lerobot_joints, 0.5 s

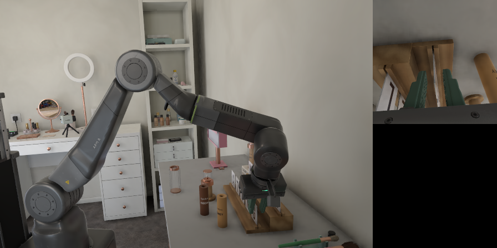R joints -3 46 64 27 77 -107, 629 66 71, -10 43 -90, -98 -22 0, 22. Torso joints 312. Base. Camera 552 -657 457, -15 97 -19, 99 14 -5
{"j1.pos": -2.7, "j2.pos": 46.0, "j3.pos": 63.7, "j4.pos": 26.6, "j5.pos": 76.6, "j6.pos": -107.4, "grip.pos": 20, "t1.pos": 312.4, "forward.pos": 0.0, "left.pos": 0.0, "turn_left.pos": 0.0}

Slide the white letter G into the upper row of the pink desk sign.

{"j1.pos": -2.7, "j2.pos": 45.9, "j3.pos": 63.7, "j4.pos": 26.6, "j5.pos": 76.6, "j6.pos": -107.4, "grip.pos": 0, "t1.pos": 312.4, "forward.pos": -0.1, "left.pos": -0.2, "turn_left.pos": 0.0}
